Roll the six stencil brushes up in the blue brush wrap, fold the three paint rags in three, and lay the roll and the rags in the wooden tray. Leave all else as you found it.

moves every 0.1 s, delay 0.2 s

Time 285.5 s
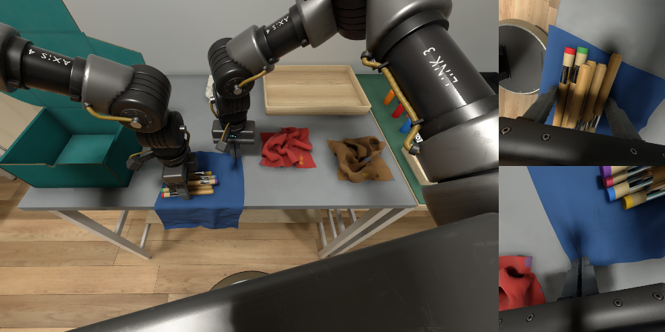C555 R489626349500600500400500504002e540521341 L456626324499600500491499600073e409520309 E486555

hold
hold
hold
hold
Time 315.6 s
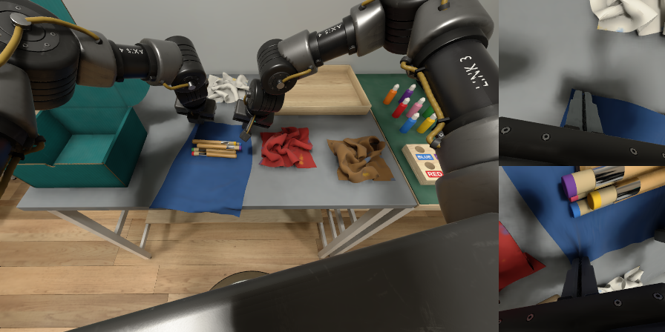C555 R497623381477587543404472506002e564528345 L458624388491591541598515488002e431534316 E486555

R505500515502502500500 L505499516502502499500
R505500512 L504499514
R503499510501501500500 L503500511502501500500
R502500508 L502500509e505510501
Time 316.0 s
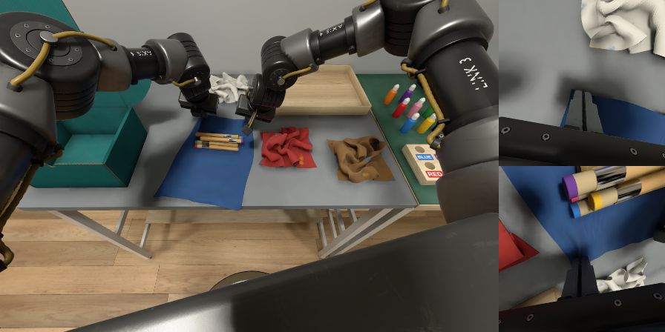C555 R499623387478586546404472507002e565529345 L461623395493590544598514486002e435537316 E486555

R501500506501500500500 L502500506e503510501
R501500503 L501500504
hold
L500499500
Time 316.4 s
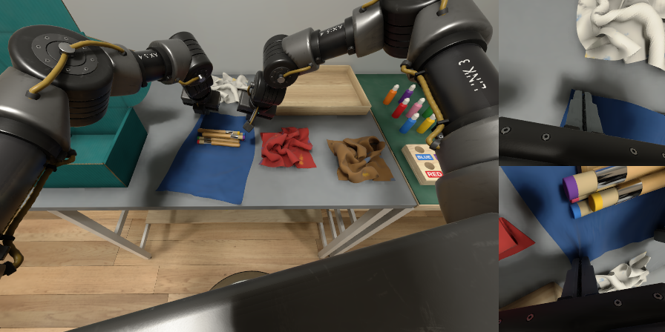C555 R500623390478585547404472507002e566530346 L462624398493589545598514486002e437541317 E486555

hold
hold
hold
R499495498 L499495497
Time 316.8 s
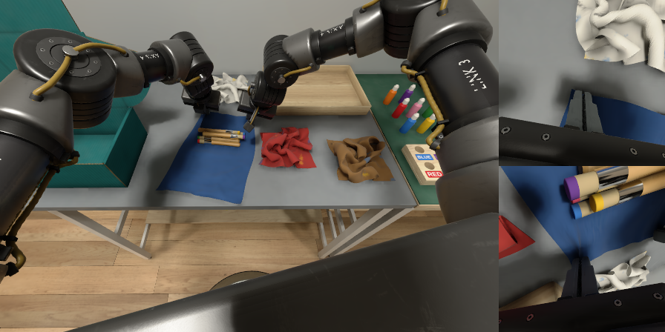C555 R500623390478585547404472507002e566530346 L462624398493589545598515486002e437541317 E486555

R499490494501500499500 L499490493501500499500
R498484490 L498484489501499499500
R497482487501500498500 L497482486501499499500
R497480486 L497480484501499500500
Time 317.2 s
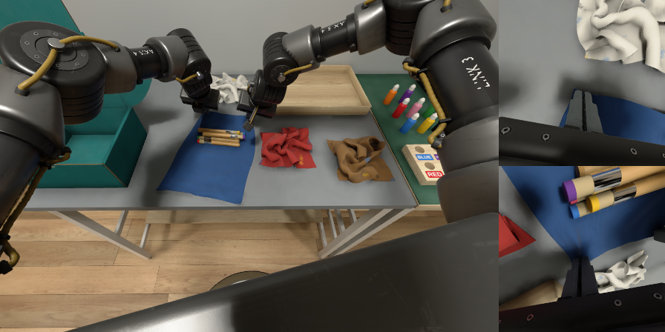C555 R499620388479585548404472506002e566527345 L461620396494589546598514487002e433537316 E486555

R497482484501499498500 L497482482501499500500
R497483483502499498500 L497483481502499499500
R497485481502499498500 L496485480502499498500
R496487481503500498500 L495488478502499498500
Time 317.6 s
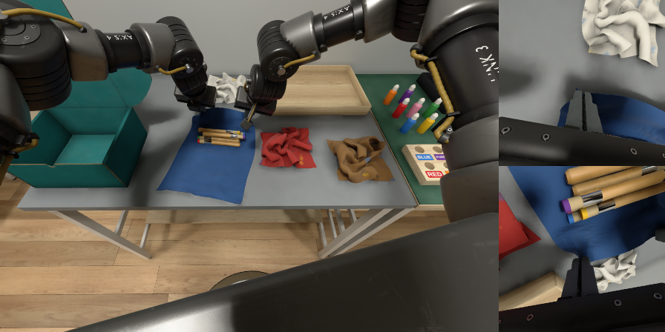C555 R498613382480585549403475505002e564521343 L460613389494588548598514488002e425529315 E486555

R496490480503500497500e485485495 L496490477503499498500
R496493479503500496500e479484494 L497493476503499498500
R497496478504500496500 L496496476504499498500
R497500478504500496500 L496500476504499498500
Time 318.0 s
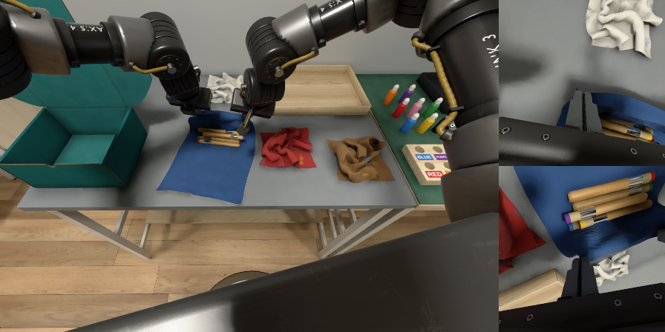C555 R497608374483583553403478504002e559515342 L458609380496586552599511490002e416525312 E486555

R497504479504500496500 L497504476504499497500
R497508481504500496500 L498508478504499497500
R498510482505500496500 L498511479505500498500e488503497
R498512484505500497500 L498513482505500498500
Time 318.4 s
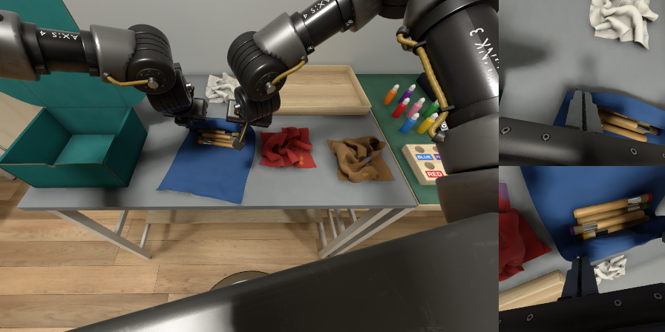C555 R495609366487581557401483503002e548513340 L457610371498582557599508492002e408524310 E486555

R499513487504500497500 L498513485504500498500
R499513490503500497500 L498513488503500498500
R499512492503500498500 L499512491503500498500
R499510493503500499500 L500511492
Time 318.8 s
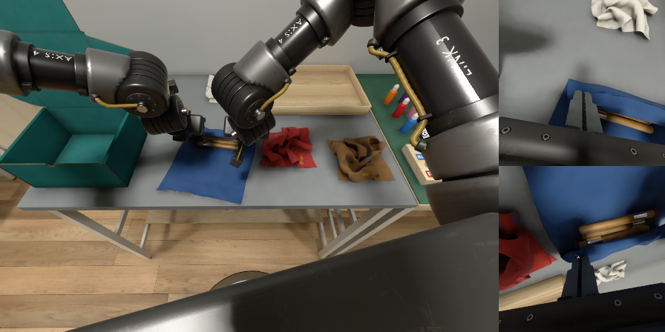C555 R495614360491578562401487502002e537516339 L456615365500579561600506492002e405527310 E486555

R500509494502500499500 L500509494502500499500
R500507496 L500506495
R500505497501501499500 L499505496501500500500
R500503498 L499503498
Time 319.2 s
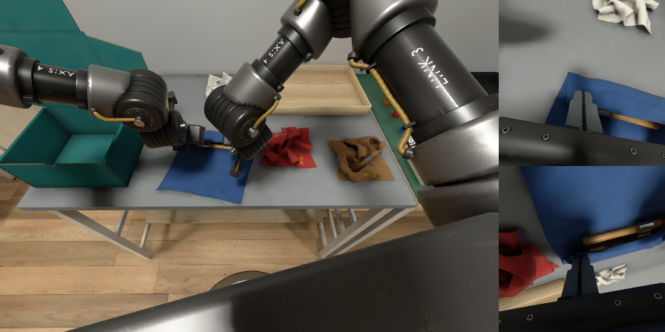C555 R495618358492576564401488501002e532519338 L456618362502577564600504493002e403530310 E486555

hold
hold
hold
hold
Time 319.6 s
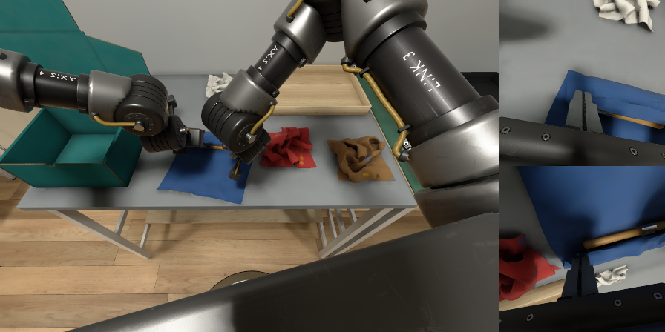C555 R495618357493576565401489502002e530520338 L456619362501577564600504493002e403531310 E486555

hold
hold
R500500500500500500520
hold
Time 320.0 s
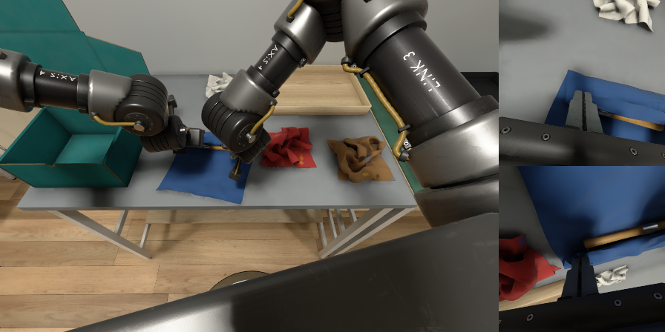C555 R495618357493576565401489502002e530520338 L456619362501577564600504493002e403531310 E486555

hold
hold
hold
hold
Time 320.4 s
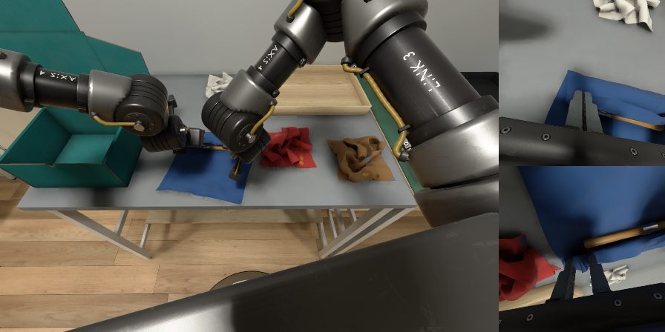C555 R495619357493576565401489502022e530520338 L456619362501577564600504493002e403531310 E486555

hold
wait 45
R500498498
R500493496
R499490495498500500500
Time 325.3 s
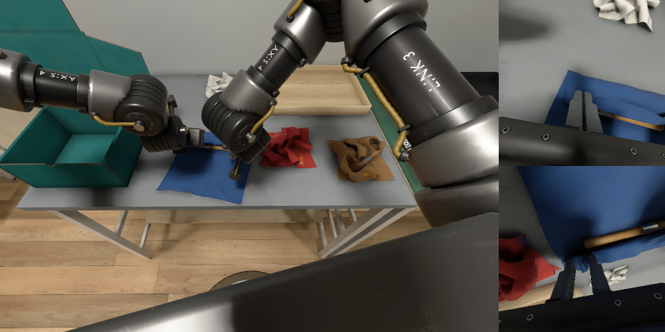C555 R495618357493576565401489502022e530520338 L456619362501577564600504493002e403531310 E486555

R497489497494500501500
R495492502490500502500
R493495507487499502500 L501499500
R491498511485499502500
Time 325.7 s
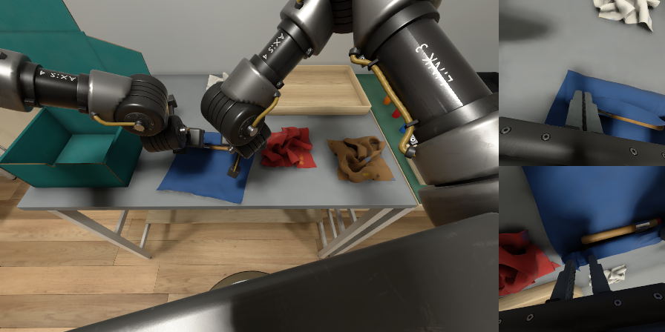C555 R494615356492580559401488503022e535516338 L456619362501577564600504493002e403531310 E486555

R489499512484499503500e529501507 L500498500
R489500512484500503500
R489499512484500503500
R490499512484500503500 L500499500
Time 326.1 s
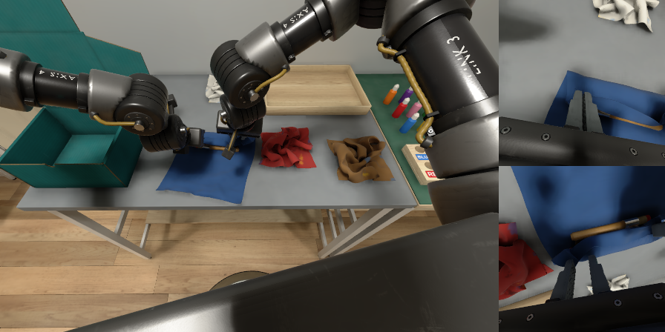C555 R490614361489591541401486505022e546517341 L456619361501577564600504493002e403531310 E486555

R491499511486500503500
R492499510487500502500
R492499508489500502500 L500499500
R493499507490500502500
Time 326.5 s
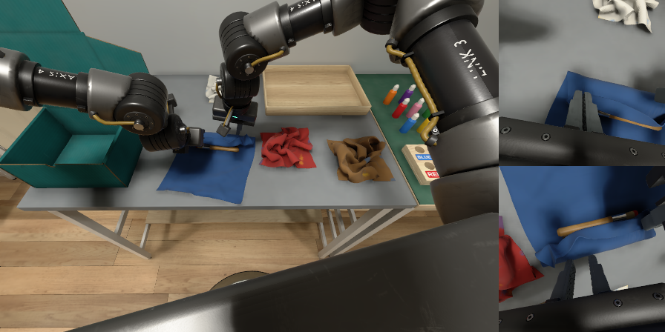C555 R486614365486597522402483508022e550520343 L456618362501577564600504493002e403530310 E486555

R495500505492501501500
R496500505494501501500
R497500504495500501500 L500499499
R498500503
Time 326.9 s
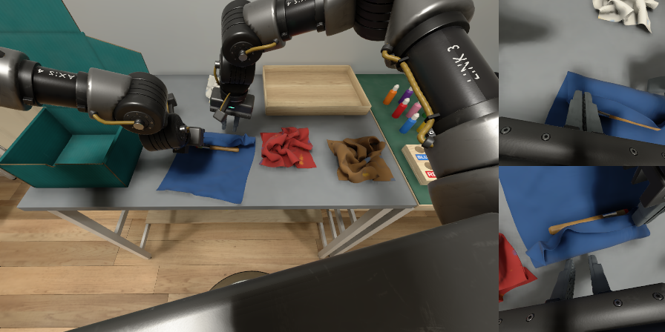C555 R484614368484598510402483511022e549522343 L456618362501577564600504493002e403530310 E486555

R499500501499500500500
hold
L500500500
hold
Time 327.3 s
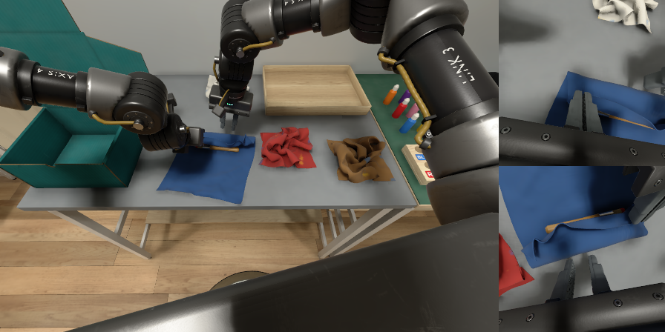C555 R483614369483598508402482511022e549523343 L456618361501577564600504493002e403530310 E486555

hold
hold
hold
hold
